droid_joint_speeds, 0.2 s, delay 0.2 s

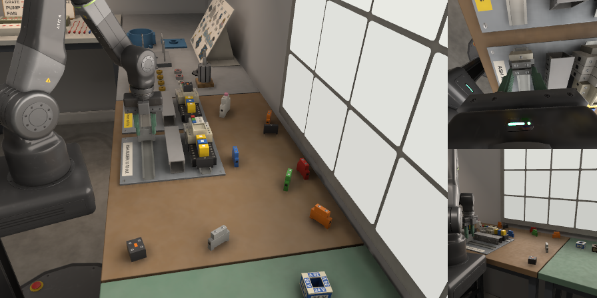R joints -27 31 120 0 30 130, 367 84 906, 0 0 -100, 97 -24 0, 37. Torso joints 493. Base. Camera 135 -936 1494, 37 76 -54, 90 -43 3

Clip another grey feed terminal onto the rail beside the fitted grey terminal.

[0.00, 0.12, 0.01, 0.00, -0.13, -0.01, 1.00, -0.002, 0.000, 0.000, 0.00]
